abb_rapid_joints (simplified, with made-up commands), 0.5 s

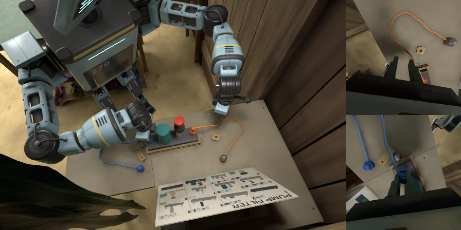R joints 107 25 -89 104 82 -89 -147, 464 -73 92, 1 0 -100, -72 70 -1, 17. L joints 118 34 -99 76 -87 83 -111, 599 237 114, 0 1 -100, 46 -89 -1, 28. Torso joints 419. Base. Camera 813 -169 889, -40 27 -87, 64 76 -6
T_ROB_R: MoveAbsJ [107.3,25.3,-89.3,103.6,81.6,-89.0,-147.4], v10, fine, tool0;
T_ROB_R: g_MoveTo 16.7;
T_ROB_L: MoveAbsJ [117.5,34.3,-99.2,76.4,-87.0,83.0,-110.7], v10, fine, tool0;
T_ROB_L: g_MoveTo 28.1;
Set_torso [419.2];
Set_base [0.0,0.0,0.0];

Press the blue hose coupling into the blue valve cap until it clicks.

T_ROB_R: MoveAbsJ [106.8,25.2,-89.6,103.4,81.2,-88.7,-147.5], v20, fine, tool0;
T_ROB_R: g_MoveTo 9.1;
T_ROB_L: MoveAbsJ [117.6,34.3,-99.1,76.3,-86.9,83.1,-110.7], v10, fine, tool0;
Set_base [0.1,0.0,0.0];
